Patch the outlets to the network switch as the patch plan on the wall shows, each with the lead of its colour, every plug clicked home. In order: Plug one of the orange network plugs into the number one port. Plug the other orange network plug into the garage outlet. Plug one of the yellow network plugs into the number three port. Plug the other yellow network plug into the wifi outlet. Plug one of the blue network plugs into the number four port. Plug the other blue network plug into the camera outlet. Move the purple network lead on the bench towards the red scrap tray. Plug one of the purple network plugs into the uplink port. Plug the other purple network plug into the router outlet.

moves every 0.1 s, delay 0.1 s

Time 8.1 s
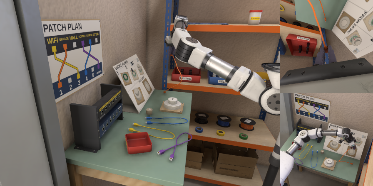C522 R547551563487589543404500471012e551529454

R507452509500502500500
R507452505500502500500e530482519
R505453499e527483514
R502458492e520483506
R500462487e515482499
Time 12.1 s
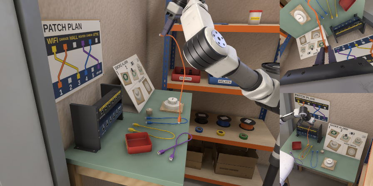C522 R524517463460589523451500413012e542519379

hold
hold
hold
hold
hold
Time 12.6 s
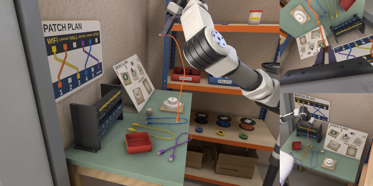C522 R524517463460589523451500413012e542519379

hold
hold
hold
hold
hold
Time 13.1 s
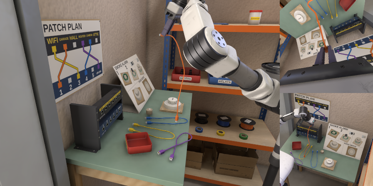C522 R524517463460589523451500413012e542519379

hold
hold
hold
hold
hold
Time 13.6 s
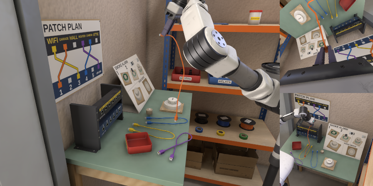C522 R524517463460589523451500413012e542519379

hold
hold
hold
hold
hold
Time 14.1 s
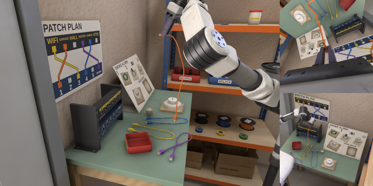C522 R524517463460589523451500413012e542519379

hold
hold
hold
hold
hold
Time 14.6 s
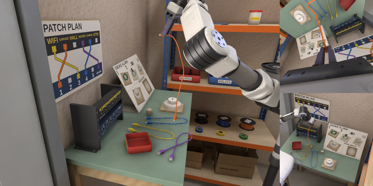C522 R524517463460589523451500413012e542519379

hold
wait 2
R498512501500488499500
R496524503500475499500e504492503
R494536505499469500500e504491505
R493542505499469501500e502494507
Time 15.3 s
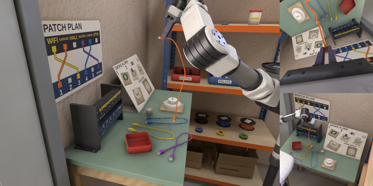C522 R523521464458589516466500406012e543518379

R489549501500469500500e498501507
R484551496501469500500e496505505
R476552488501472500500e494510499
R470550481500476500500
R464547475500481500500
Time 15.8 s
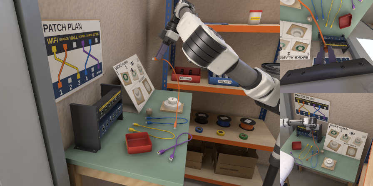C522 R515548462455589489523500403012e541520381

R461544472500485500500
R462541470500489500500e497521478
R464540468500494500500e499521476
R468539467500500500500e501523472
R471539467500505500500e504524468
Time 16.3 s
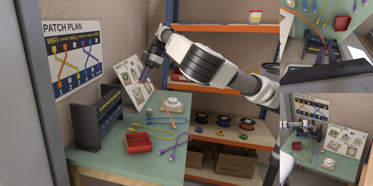C522 R498568448459589480542499409012e539529373

R475537467500511500500e508525464
R479536467500516500500e512527460
R482535467501520500500e517528457
R484535467501522501500e521529457
R485535466500523501500e524530458
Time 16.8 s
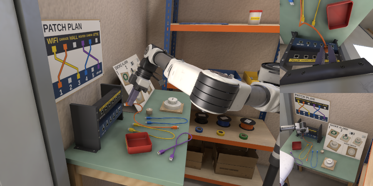C522 R486587431456589490522500403012e544542354

R485534467500523500500e523530465
R482531474500522500500e518527475
R479528481500519500500e512523484
R477523491500516500500
R479517497500512500500
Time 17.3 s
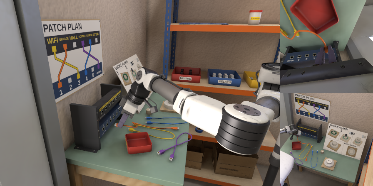C522 R477604417455589507484500401012e554556339

R487509501
hold
hold
R500500500
R499500500
